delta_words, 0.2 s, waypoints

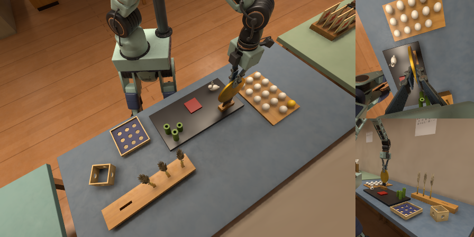R 187 563 460, -1 100 1, 53 1 -85, 7. Base. Camera 772, -7 88 47, 100 8 0

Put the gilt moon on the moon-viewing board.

R down 2 tipaway 0 close 7 B500500500
